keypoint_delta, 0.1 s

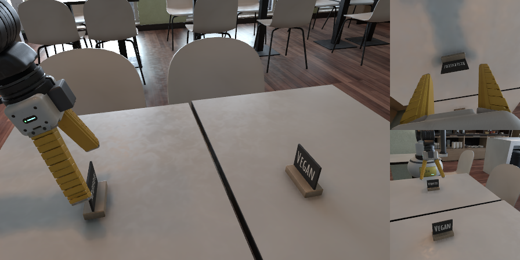R -190 323 368, 28 96 5, -20 0 98, 111. Camera 1149, -1 55 84, 100 2 0

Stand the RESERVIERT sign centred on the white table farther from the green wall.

R494461500502500499502500499
